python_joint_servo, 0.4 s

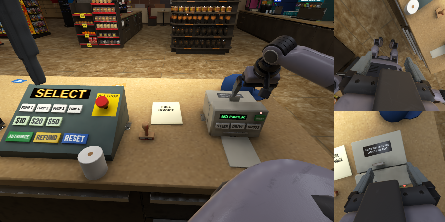R joints 100 106 -87 101 69 -79 42, 337 -668 170, 34 -38 -86, -74 -68 1, 94. L joints 144 1 -100 69 143 -102 69, 341 -19 403, 0 0 -100, 0 -100 0, 94. Torso joints 379. Camera 124 -60 463, 62 -56 -55, -67 -74 0
right.servo_j([1.741, 1.850, -1.527, 1.757, 1.204, -1.386, 0.728])
right.gripper.move(0.094)
left.servo_j([2.508, 0.018, -1.748, 1.207, 2.502, -1.774, 1.202])
left.gripper.move(0.094)
torso.move(0.379)

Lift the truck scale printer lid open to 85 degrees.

right.servo_j([1.894, 1.816, -1.684, 1.789, 1.129, -1.351, 0.761])
left.servo_j([2.508, 0.019, -1.749, 1.210, 2.501, -1.772, 1.203])
